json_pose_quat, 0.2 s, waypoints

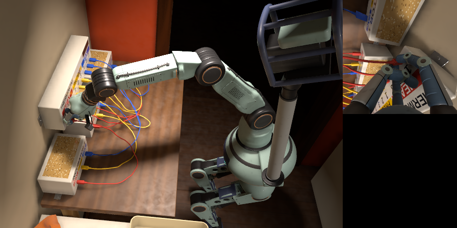R 687 172 198, 57 -3 -82, 82 -6 57, 20, tips 0 28 101, 11 -7 139, -11 -6 139. Base. Camera 345 938 1129, -2 -67 -74, -100 -5 7
{"arm": {"position": [0.687, 0.172, 0.198], "rotation": [0.218, 0.697, 0.651, 0.208], "gripper": 0.020, "thumb": [0.000, 0.028, 0.101], "index": [0.011, -0.007, 0.139], "middle": [-0.011, -0.006, 0.139]}, "base": [0.000, 0.000, 0.000]}

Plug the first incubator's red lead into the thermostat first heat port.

{"arm": {"position": [0.683, 0.172, 0.196], "gripper": 0.018, "thumb": [0.000, 0.029, 0.102], "index": [-0.011, -0.002, 0.129], "middle": [0.011, -0.002, 0.129]}}
